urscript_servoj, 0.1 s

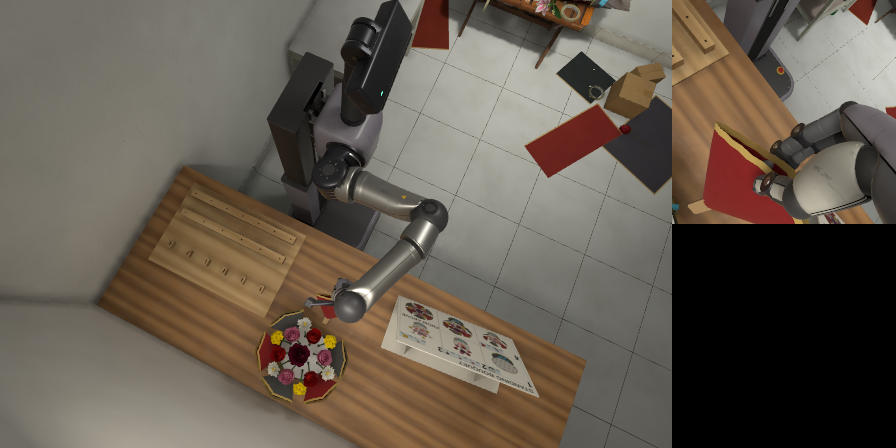R joints 107 -3 -103 111 57 -103 151, 217 -446 351, -7 -44 -89, -15 89 -43, 3, tips 14 30 104, 19 46 105, 6 45 105, -9 43 102. Torso joints 828. Base. Camera 231 -488 1427, -9 21 -97, 90 44 1
servoj([1.8616, -0.0462, -1.7945, 1.9426, 1.0034, -1.7916, 2.6347])
rq_move(244)
set_thumb([0.014, 0.030, 0.104])
set_index([0.019, 0.046, 0.105])
set_middle([0.006, 0.045, 0.105])
set_ring([-0.009, 0.043, 0.102])
set_torso([0.828])
set_base([0.000, 0.000, 0.0000])

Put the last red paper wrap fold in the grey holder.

servoj([1.7653, -0.0075, -1.6717, 1.9750, 1.1548, -1.6758, 2.6861])
rq_move(255)
set_thumb([0.014, 0.070, 0.078])
set_index([0.015, 0.020, 0.089])
set_middle([0.004, 0.033, 0.098])
set_ring([-0.009, 0.038, 0.100])
set_torso([0.829])
set_base([0.000, 0.000, 0.0002])
